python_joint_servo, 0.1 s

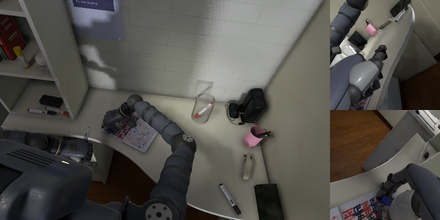R joints 66 17 -80 66 106 -64 -69, 539 25 20, -2 7 -100, -26 96 8, 11, tips 14 35 124, 24 58 125, 6 63 125, -10 43 56, -22 41 51. L joints 82 61 -115 132 72 -13 -14, 350 69 78, 13 -32 -94, -11 94 -33, 0, tips 54 -100 78, 23 -46 56, 5 -43 56, -12 -42 57, -29 -42 58. Torso joints 626. Camera -19 -201 957, 61 -2 -79, 8 -99 9
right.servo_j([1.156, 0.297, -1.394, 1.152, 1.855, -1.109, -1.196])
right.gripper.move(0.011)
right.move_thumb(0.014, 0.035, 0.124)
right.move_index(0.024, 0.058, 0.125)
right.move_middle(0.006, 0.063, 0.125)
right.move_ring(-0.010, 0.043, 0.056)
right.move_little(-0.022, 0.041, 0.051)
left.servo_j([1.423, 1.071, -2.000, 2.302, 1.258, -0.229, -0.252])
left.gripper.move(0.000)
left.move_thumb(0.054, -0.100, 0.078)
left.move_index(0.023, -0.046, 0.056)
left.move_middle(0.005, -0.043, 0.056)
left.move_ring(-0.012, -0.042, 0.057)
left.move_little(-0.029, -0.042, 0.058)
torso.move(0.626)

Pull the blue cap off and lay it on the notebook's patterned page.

right.servo_j([1.155, 0.296, -1.395, 1.148, 1.856, -1.109, -1.198])
right.gripper.move(0.014)
right.move_thumb(0.014, 0.033, 0.124)
right.move_index(0.024, 0.061, 0.125)
right.move_middle(0.006, 0.066, 0.125)
right.move_ring(-0.010, 0.044, 0.056)
right.move_little(-0.021, 0.041, 0.051)
left.servo_j([1.425, 1.071, -2.001, 2.302, 1.262, -0.228, -0.254])
left.move_index(0.023, -0.046, 0.055)
left.move_middle(0.005, -0.046, 0.054)
left.move_ring(-0.012, -0.043, 0.055)
left.move_little(-0.029, -0.043, 0.058)
